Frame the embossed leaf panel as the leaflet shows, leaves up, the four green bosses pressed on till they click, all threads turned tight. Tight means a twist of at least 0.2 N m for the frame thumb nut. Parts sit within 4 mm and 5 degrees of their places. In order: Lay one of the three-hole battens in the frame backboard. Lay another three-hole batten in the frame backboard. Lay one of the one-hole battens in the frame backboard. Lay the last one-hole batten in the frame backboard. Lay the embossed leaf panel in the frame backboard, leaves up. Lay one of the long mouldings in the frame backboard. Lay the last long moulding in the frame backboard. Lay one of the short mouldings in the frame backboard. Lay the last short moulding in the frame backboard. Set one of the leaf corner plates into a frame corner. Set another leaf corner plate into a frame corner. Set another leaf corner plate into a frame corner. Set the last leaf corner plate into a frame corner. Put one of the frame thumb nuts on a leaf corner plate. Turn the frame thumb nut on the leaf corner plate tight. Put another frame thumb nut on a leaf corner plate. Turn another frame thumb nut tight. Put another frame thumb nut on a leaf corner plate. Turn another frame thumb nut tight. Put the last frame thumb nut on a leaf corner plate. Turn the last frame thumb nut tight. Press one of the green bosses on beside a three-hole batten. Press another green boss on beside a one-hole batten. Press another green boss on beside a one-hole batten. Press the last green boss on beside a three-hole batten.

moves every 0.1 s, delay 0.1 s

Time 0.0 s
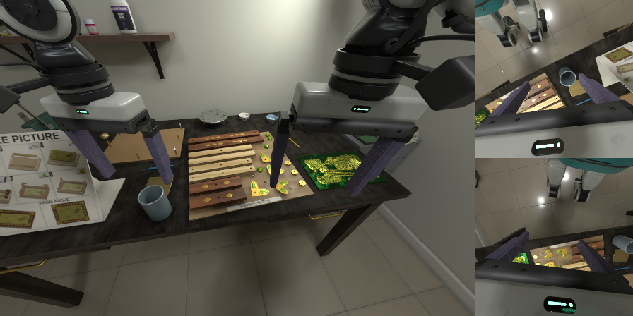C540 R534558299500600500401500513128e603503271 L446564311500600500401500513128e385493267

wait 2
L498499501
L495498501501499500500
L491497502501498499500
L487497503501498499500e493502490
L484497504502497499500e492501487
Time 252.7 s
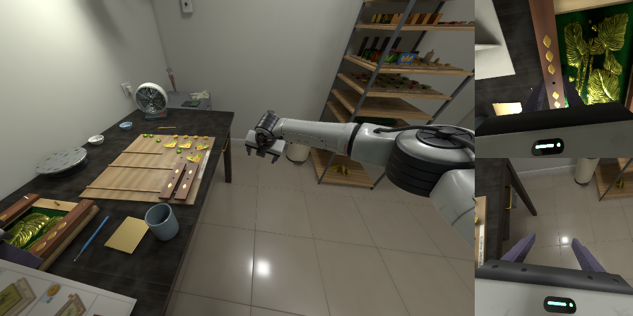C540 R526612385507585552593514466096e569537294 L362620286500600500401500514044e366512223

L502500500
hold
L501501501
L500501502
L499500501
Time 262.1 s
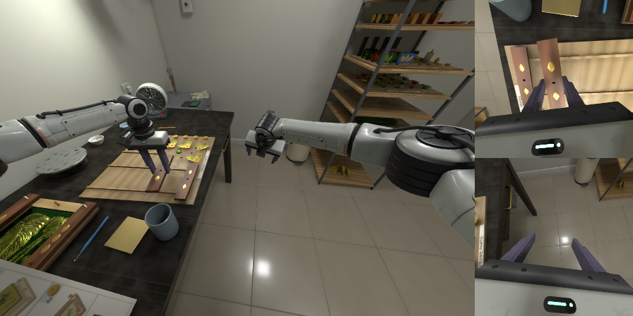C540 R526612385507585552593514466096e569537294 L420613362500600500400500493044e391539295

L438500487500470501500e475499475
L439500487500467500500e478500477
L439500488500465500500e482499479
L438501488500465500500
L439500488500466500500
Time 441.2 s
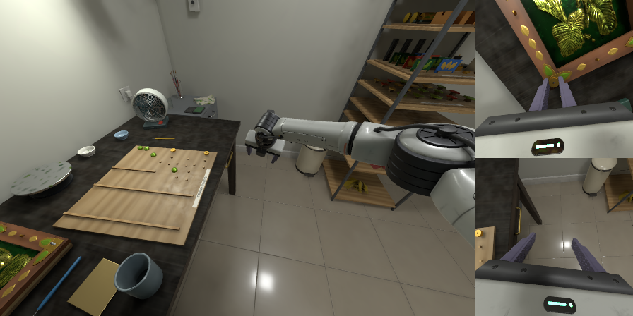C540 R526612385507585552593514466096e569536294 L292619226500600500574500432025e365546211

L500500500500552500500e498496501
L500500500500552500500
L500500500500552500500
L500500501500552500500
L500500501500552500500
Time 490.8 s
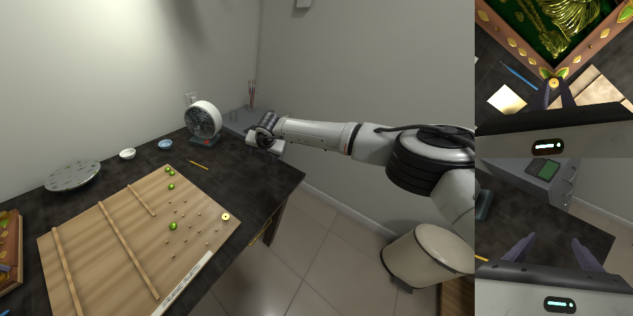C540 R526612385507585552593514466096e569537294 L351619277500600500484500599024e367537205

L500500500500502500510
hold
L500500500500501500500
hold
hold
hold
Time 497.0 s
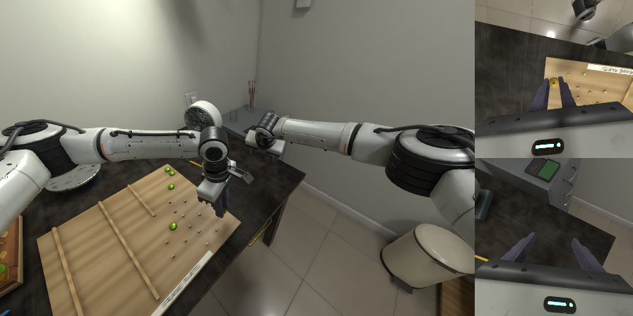C540 R526612385507585552593514466096e569537294 L483613321500600501462501407024e409540306

L443486491499485500500
L439490491499483500500
L438492490499482501500
L439492489499482501500
L439493490499481501500
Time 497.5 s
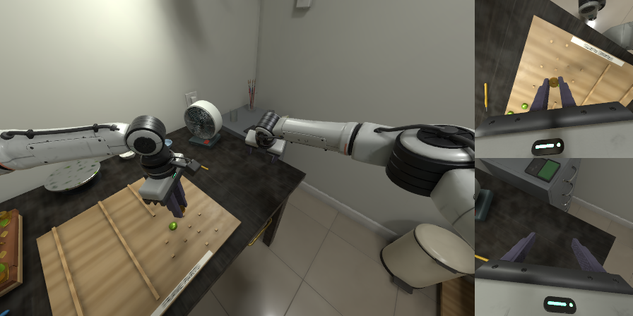C540 R526612385507585552593514466096e569537294 L450607315501600500493500400024e381537285

L439493490499479501500
L438493490500479501500
L438493490500478500500
L439493489499477500500
L440493487499477501500
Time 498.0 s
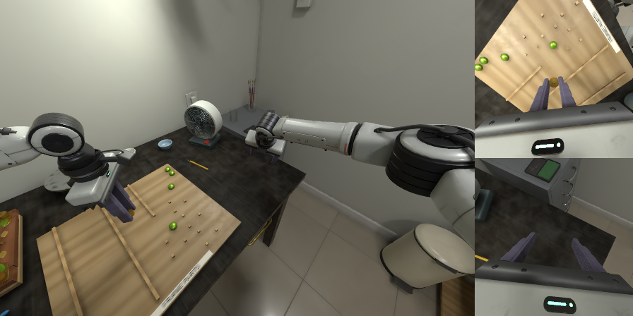C540 R526612385507585552593514466096e569537294 L416603310501600500535500406024e364537255

L441493484500477501500
L441493482500476501500
Re500500501 L442494479500476501500e498505454
L444495475499476501500e502507455
L445495472499475501500e504506458
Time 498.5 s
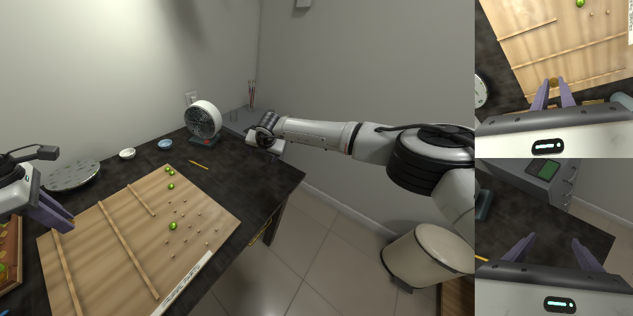C540 R526612385507585552593514466096e569536294 L383599299501600500573500432024e362539227

L446496469499475501500e506503460
L448497466500475501500e509504461
L450497463500475501500e510502465
L453498460500476501500e512503466
L455498458499476501500
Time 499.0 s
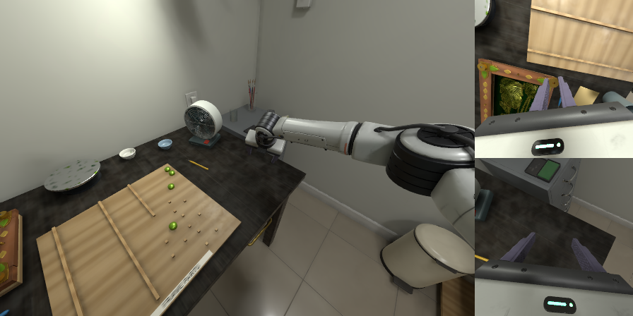C540 R526611385507585552593514466096e569536294 L357597281500600500595500469024e366540209

L457499456499476500500
L459500453499477500500
L460499453500478501500e513502477
L461499453500478501500e511503482
L461500452500478501500e509501486
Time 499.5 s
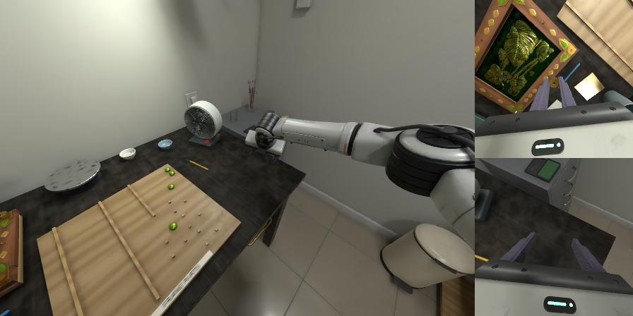C540 R526612385507585552593514466096e569537294 L332597253501600501598499518024e374542192

L461500451499479501500
L461500452499480501500
L460500452499481501500
L460500453499482501500
L461503454499483501500
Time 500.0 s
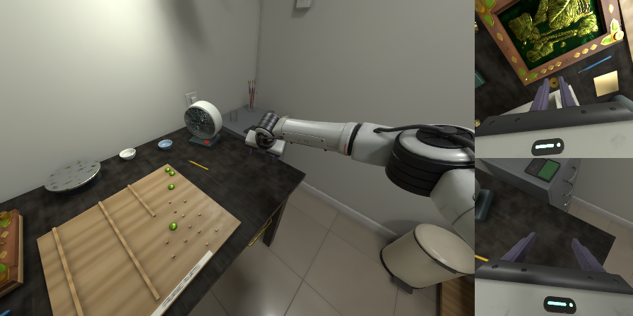C540 R526612385507585552593514466096e569537294 L312598228501600500586499551024e376540189

L466516459499485501500
L472530467499487501500
L482534481499490502500
L492531493499494502500
L497519499
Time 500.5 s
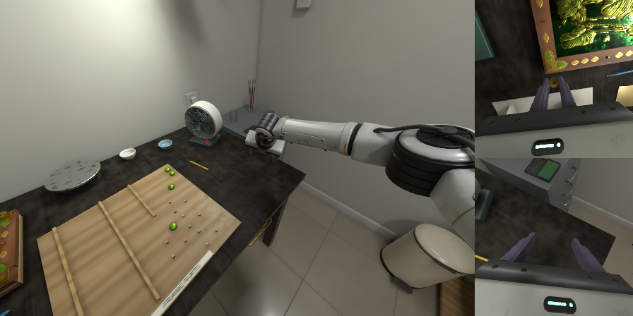C540 R526612385507585552593514466096e569537294 L298612211500600500570500572024e372544196

hold
hold
hold
hold
L492500508
L484501516
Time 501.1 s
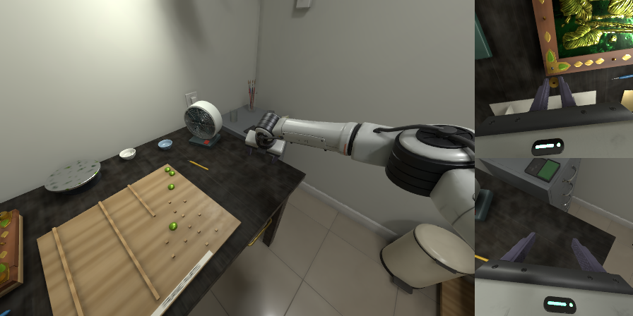C540 R526612385507585552593514466096e569537294 L297613211500600500569500572024e370545199

L486504514
L493507507
L498507502
L499507501
L499506500
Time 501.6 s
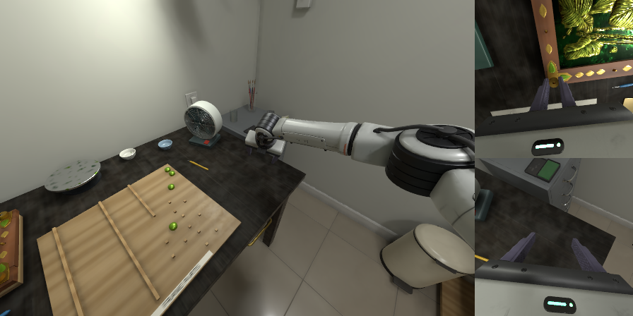C540 R526612385507585552593514466096e569537294 L292616216500600500570500572024e367546207

L500504500
hold
hold
L500500500
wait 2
L500503500
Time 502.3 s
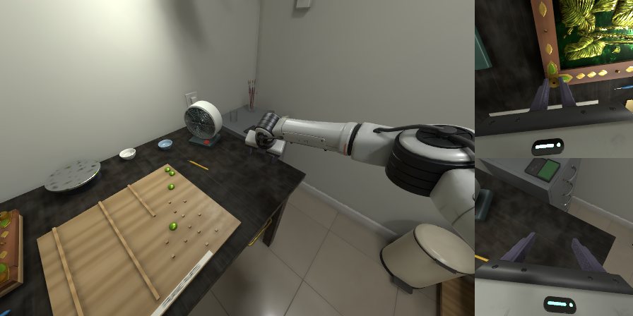C540 R526612385507585552593514466096e569537294 L292618216500600500570500572024e367546207

L500505500500504500500
L500503500500522500500
L500502500500541500500
R500500500 L500501500500550500500
L500501500500552500500
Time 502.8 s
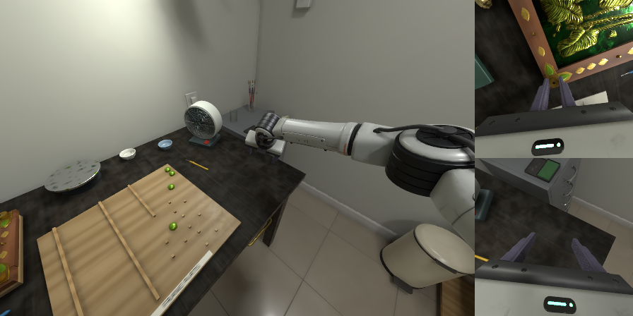C540 R526612385507585552593514466096e569537294 L292619216500600500589500545024e367547207

L500501500500553499500
L500501500500553499500
L500501500500552500500
L501501500500552500500
L501501500500553500500
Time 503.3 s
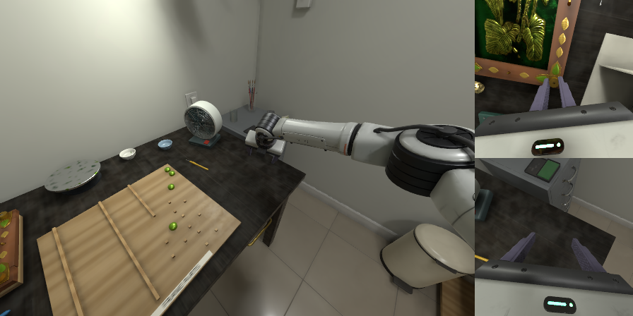C540 R526612385507585552593514466096e569537294 L292619216500600500580500440024e367547207

L501501500500553500500
L501501500500552500500
L501501500500552500500
L501501500500553500500
L501501499500553500500e498496500
